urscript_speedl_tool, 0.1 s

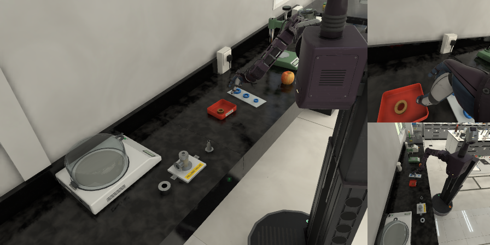R 170 846 1381, -56 83 -2, -5 -1 100, 36, tips 13 6 105, 12 73 106, 5 37 62, -9 34 54, -18 34 49. Base. Camera 970, -6 60 79, 99 10 0

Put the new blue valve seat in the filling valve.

speedl(in_tool([-0.088, 0.066, -0.063, -0.14, 0.04, 0.23]), a=5)
rq_move(140)
set_thumb([0.000, 0.000, 0.000])
set_index([0.000, 0.000, 0.000])
set_middle([0.000, 0.000, 0.000])
set_ring([0.000, 0.000, 0.000])
set_little([0.000, 0.000, 0.000])
set_base([0.000, 0.000, 0.00])
